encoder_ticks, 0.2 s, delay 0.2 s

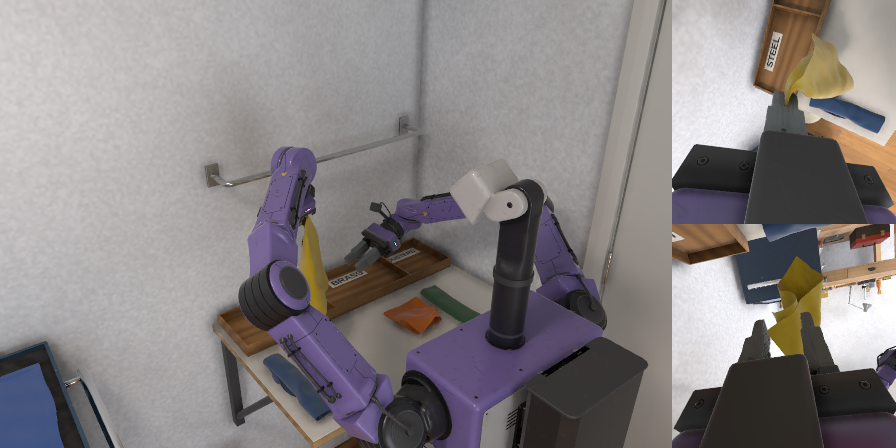R joints 127 27 34 76 47 -72 98, 597 -67 225, -1 91 -42, -100 -1 0, 36. L joints 149 28 58 78 -25 -85 -20, 579 116 410, 47 -22 -85, -88 -13 -45, 2. Torso joints 679. Base. Camera -462 694 1001, 74 -49 -45, -57 -82 -3
3493,2354,2432,2910,2579,1226,3167,36,3739,2361,2704,2936,1760,1078,1823,2,679,0,0,2048

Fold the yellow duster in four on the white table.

3493,2353,2432,2909,2579,1225,3168,36,3739,2361,2704,2935,1760,1078,1823,0,679,0,0,2048
